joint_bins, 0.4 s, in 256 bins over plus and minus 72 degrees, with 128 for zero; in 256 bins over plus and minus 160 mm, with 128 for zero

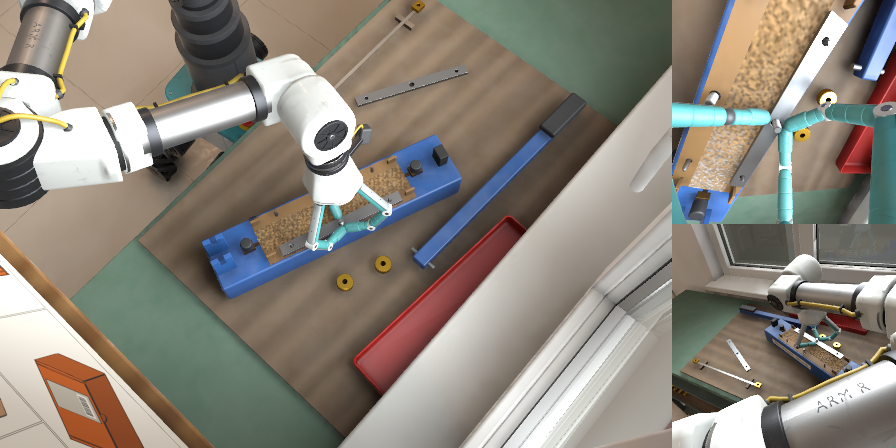R joints 125 60 -121 127 83 -77 95, 563 -289 55, 18 -10 -98, 85 -48 21, 11, tips 0 -22 166, 5 4 167, -5 4 167. Torso joints 241. Base. Camera 818 -594 1136, -24 27 -93, 82 57 -5

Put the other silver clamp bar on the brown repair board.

129 128 127 131 124 127 131 0 128 128 128 128 128 128 128 128 128 129 128 128 128
